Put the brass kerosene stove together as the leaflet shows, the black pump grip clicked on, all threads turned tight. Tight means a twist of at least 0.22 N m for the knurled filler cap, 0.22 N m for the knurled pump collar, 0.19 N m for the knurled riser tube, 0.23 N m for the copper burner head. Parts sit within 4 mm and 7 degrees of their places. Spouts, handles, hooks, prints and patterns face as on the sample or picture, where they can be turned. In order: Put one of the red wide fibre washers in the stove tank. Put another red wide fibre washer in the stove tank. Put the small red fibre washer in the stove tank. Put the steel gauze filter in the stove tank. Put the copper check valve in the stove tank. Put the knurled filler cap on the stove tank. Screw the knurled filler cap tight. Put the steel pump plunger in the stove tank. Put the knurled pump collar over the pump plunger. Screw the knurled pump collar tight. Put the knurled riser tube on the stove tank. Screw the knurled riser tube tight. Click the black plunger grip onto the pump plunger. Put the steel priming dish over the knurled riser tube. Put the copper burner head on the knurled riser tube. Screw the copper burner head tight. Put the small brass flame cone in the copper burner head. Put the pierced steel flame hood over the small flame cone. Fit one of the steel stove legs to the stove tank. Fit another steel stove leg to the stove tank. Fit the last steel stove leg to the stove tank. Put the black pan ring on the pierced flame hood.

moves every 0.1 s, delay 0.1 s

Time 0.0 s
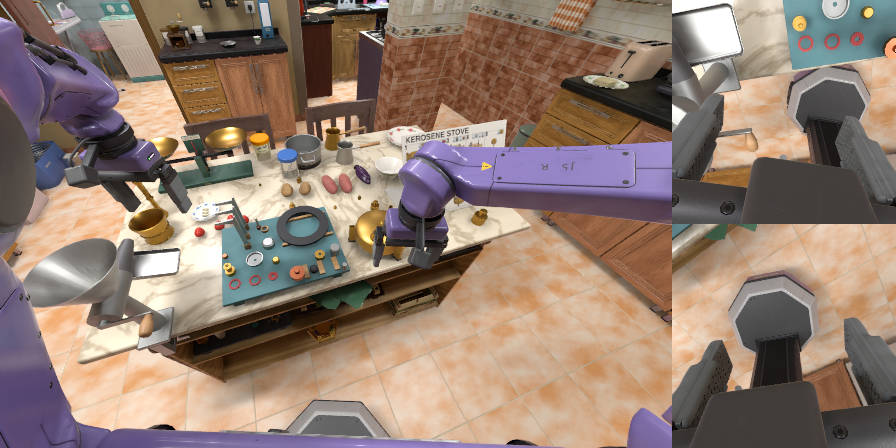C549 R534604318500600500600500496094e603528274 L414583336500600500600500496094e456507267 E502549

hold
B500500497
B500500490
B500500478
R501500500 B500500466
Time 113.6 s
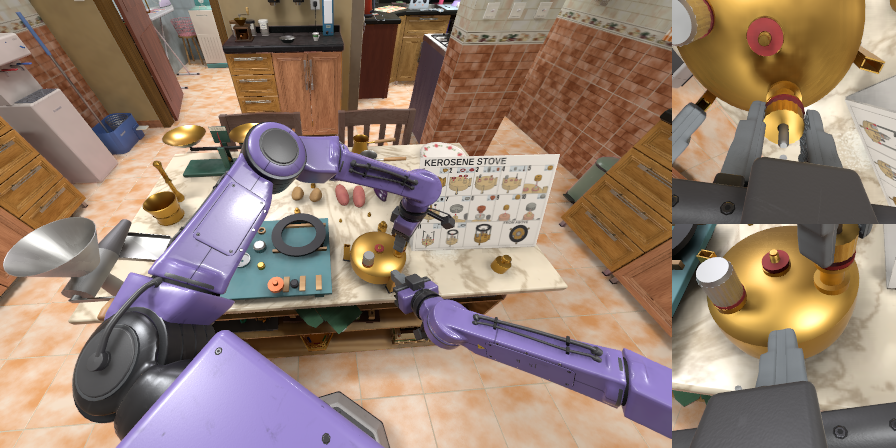C549 R542650336473553581595499532000e614581245 L549642355500600500559500581031e475553332 E531549

hold
R500506500 L500500500500522500500
R500507500 L500501500500545500500e494510505
R500509500 L500501500500566500500e491518508
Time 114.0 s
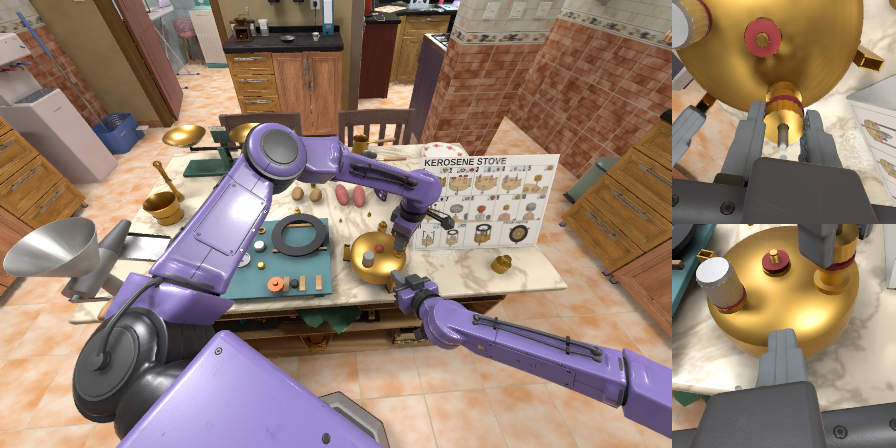C549 R542650336473553581595499532000e614581245 L549642355500600500565500576031e475553332 E531549

R500510500 L500501500500576500500
L500501500500579500500e490519507
L500501500500580500500
L500501500500581500500e491520506
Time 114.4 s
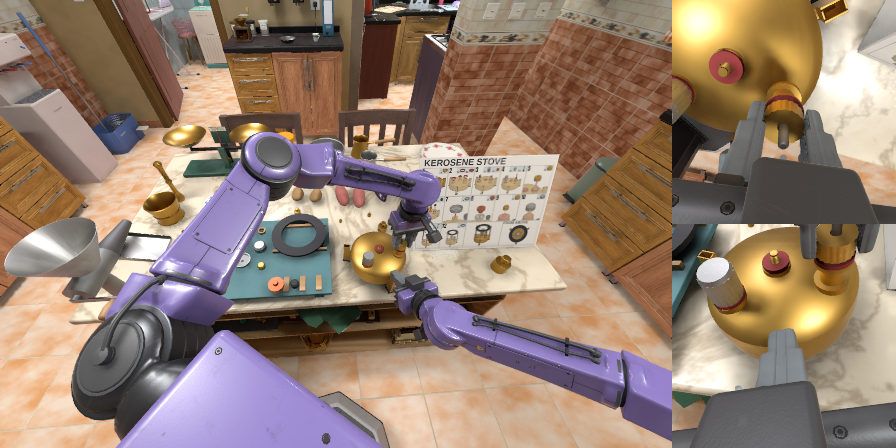C549 R542651336473552581595499532000e614582245 L549643356500600500599500512031e473558335 E531549

L500501500500581500500
L500501500500581500500e493521505
L500501500500581500500
L500501500500581500500e493518503
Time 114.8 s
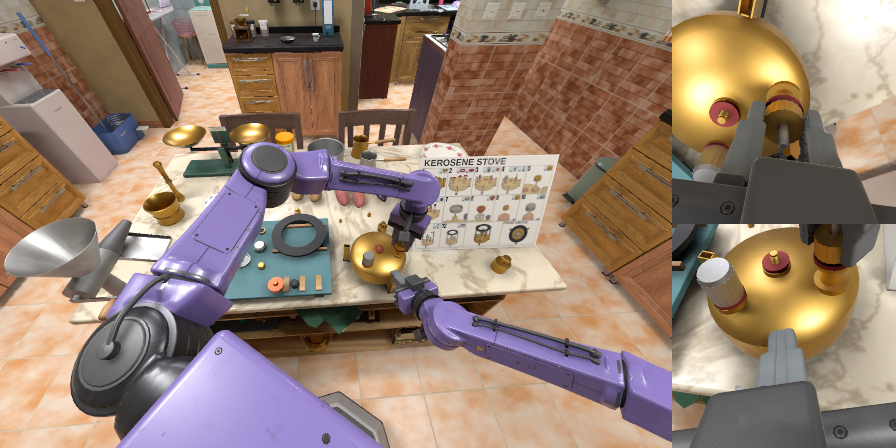C549 R542651336473552581595499532000e614582245 L549643356500600500576500435031e471564336 E531549

L500501500500581500500
L500501500500581500500e496518503
L500501500500581500500
L500501500500581500500e495517501
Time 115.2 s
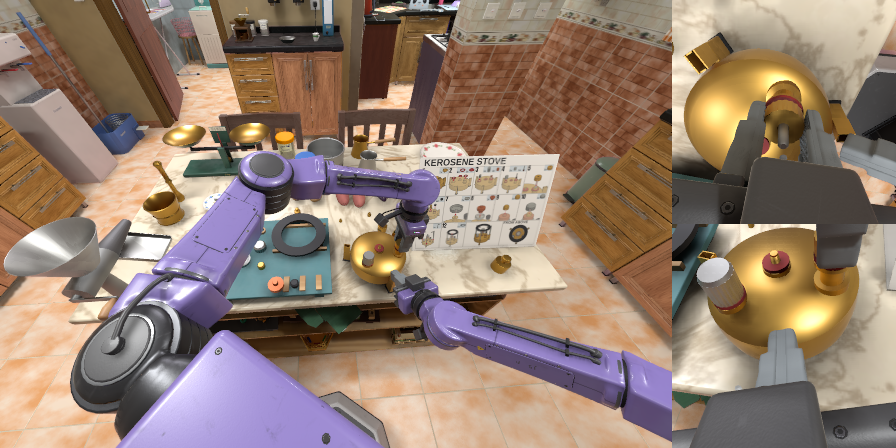C549 R542650336473551581595499532000e614582245 L549643356500600500504500400031e469569337 E531549

L500501500500581500500
L500501500500581500500e496518500
L500501500500581500500
L500501500500581500500e497517500
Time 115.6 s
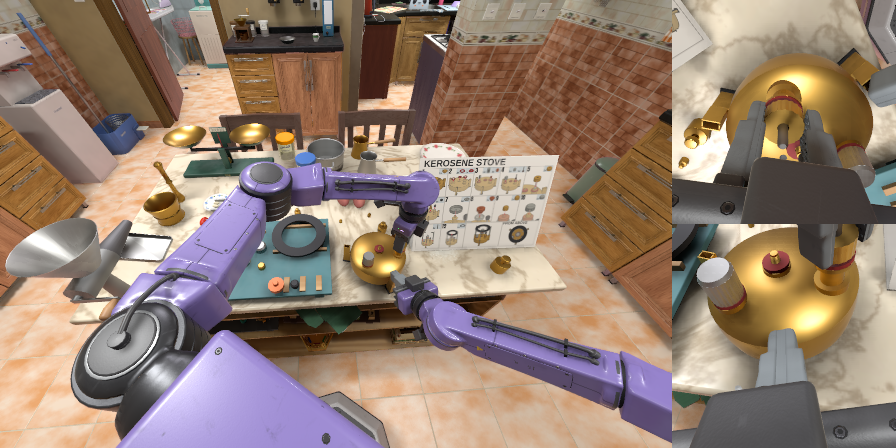C549 R542651336473552581595499532000e614583245 L549644356500600500430500429031e468574337 E531549

L500501500500581500500
L500501500500581500500e499515500
L500501500500581500500
L500501500500581500500e499515499
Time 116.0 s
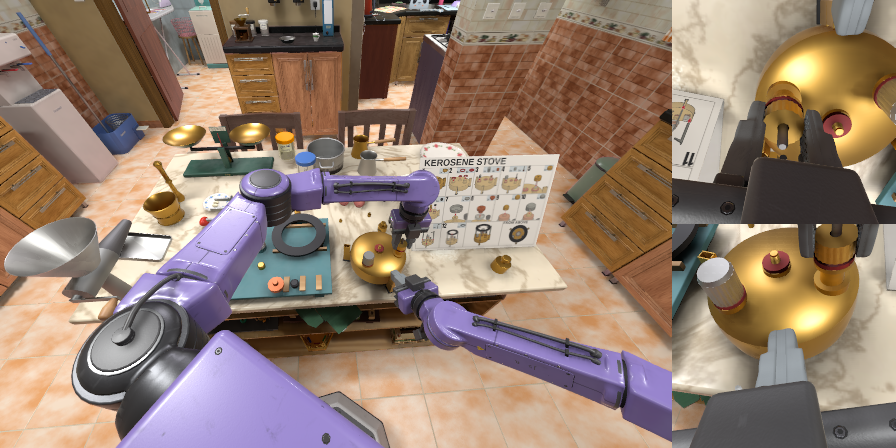C549 R542650336473552581595499532000e614582245 L549643356500600500400500503031e468578337 E531549

L500501500500581500500
L500501500500581500500e498515498
L500501500500581500500
L500501500500581500500e498516497
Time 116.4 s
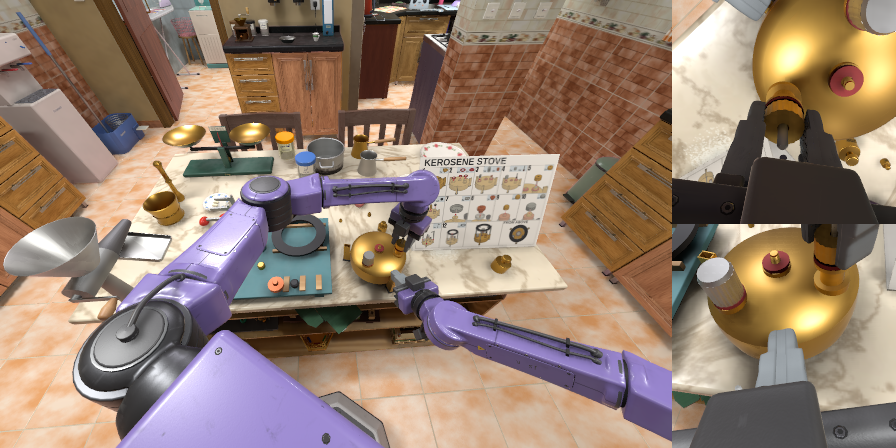C549 R542650336473552581595499532000e614582245 L549643356500600500434500575031e467581337 E531549

L500501500500577500500
L500501500500558500500
hold
hold
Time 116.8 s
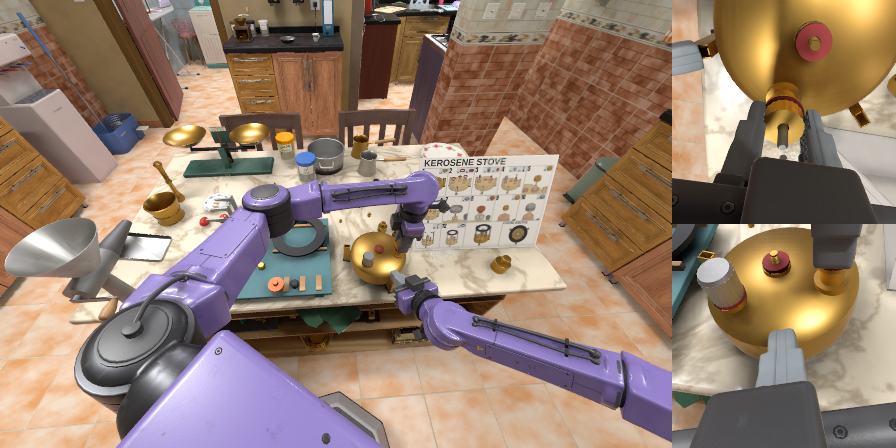C549 R542651336473552581595499532000e614582245 L549643356500600500496500600031e467586336 E531549

hold
L500501500500503500500
hold
hold
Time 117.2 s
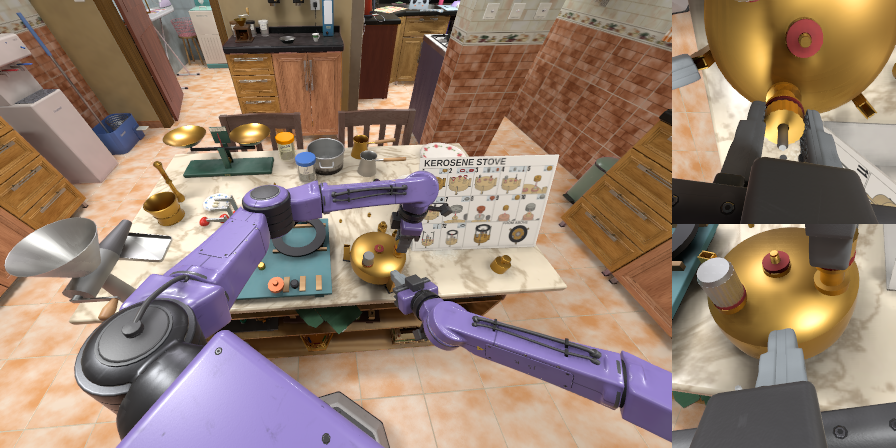C549 R542651336473552581595499532000e614582245 L549643356500600500510500600031e467586336 E531549

hold
L500501501500500500500
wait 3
L500501501500500500510
L500501501500500500509
hold
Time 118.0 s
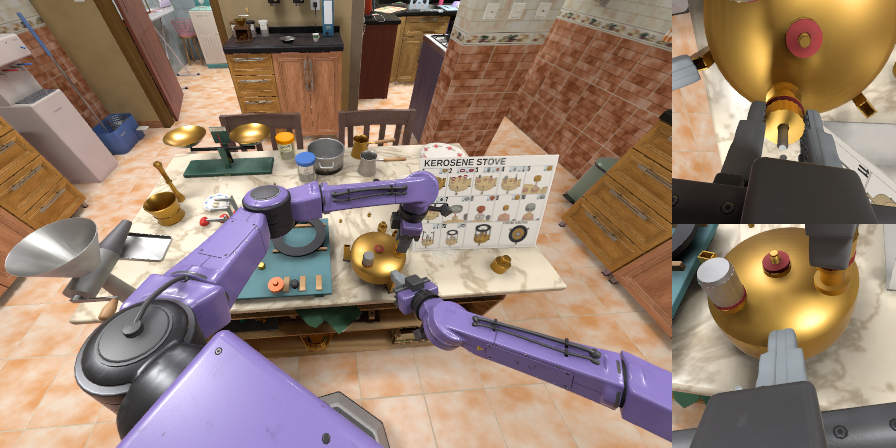C549 R542651336473552581595499532000e614583245 L549643356500600500510500599039e467586336 E531549

hold
L500501502500498500500
L500501502500482500500
L500501501500460500500e499495501
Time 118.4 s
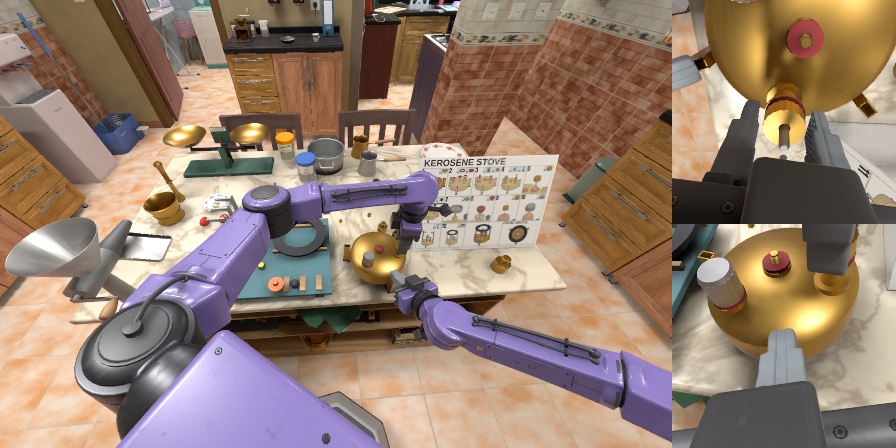C549 R542651336473551581595499532000e614583245 L549643356500600501510499600040e467586336 E531549

L501501501500440500500
L501501501499429500500
L501501501499424500500e501487502
L500501502500422499500
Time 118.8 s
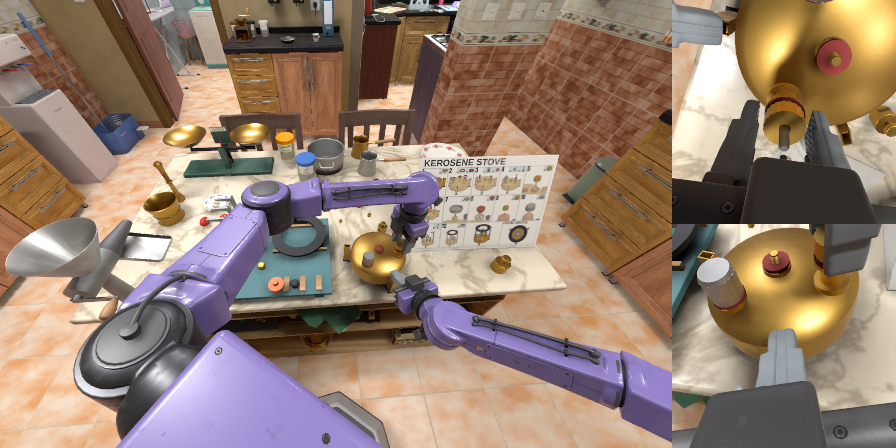C549 R542651336473551581595499532000e614583245 L549643355500600500455500589040e467584337 E531549

L500501502500422500500e499491501
L500501502500421500500
L501501501499422500500
L501502501499421500500e503486501
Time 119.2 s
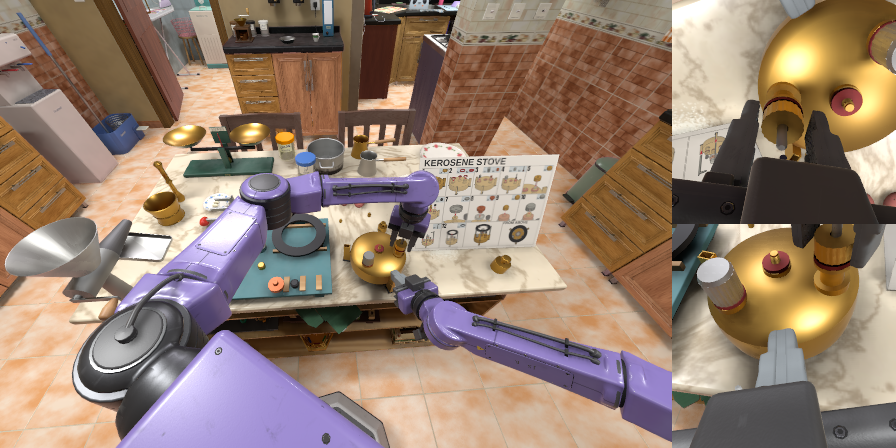C549 R542651336473551581595499532000e614583245 L549643356500600500404500529040e467580337 E531549

L500501501500422500500e502487501
L500501502500421500500
L500501502500422500500e501486500
L500501502500421500500
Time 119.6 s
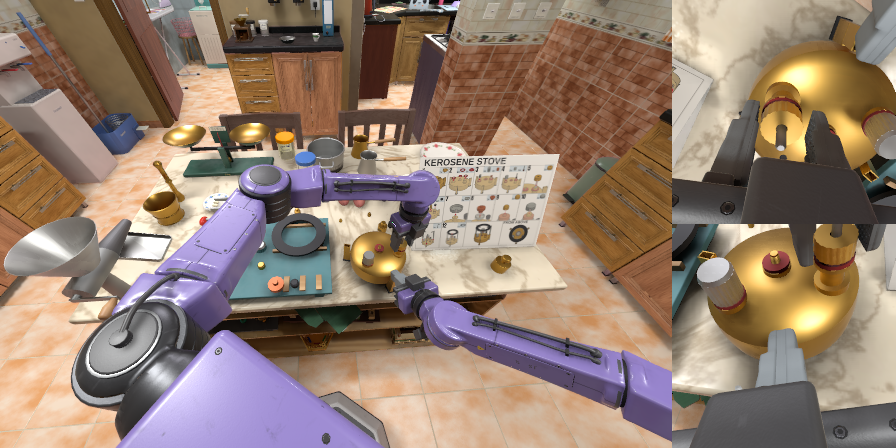C549 R542650336473551581595499532000e614582245 L549642355500600500413500451040e468575338 E531549

L500501502499422500500e503487500
L501501502499421500500
L500501502499422500500e503487499
L500501502500421500500
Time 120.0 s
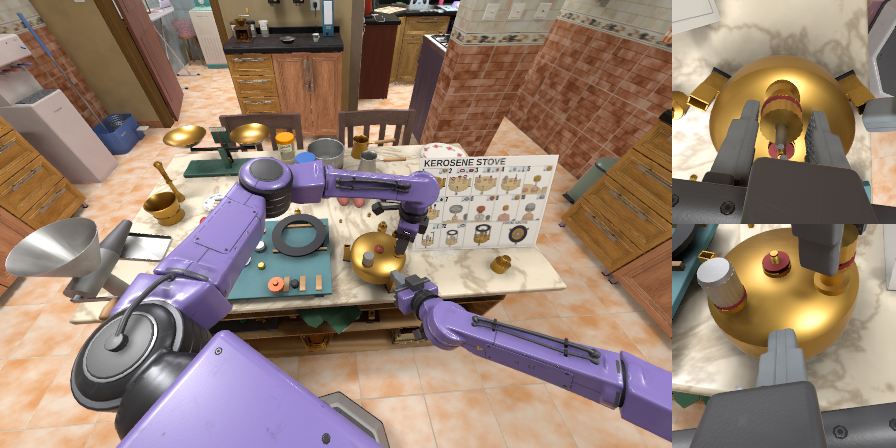C549 R542651336473551581595499532000e614583245 L549643355500600500475500403040e469572337 E531549

L500501502500422500500e503485498
L500501501500422500500
L500501501500422500500e505487498
L500501501499421500500
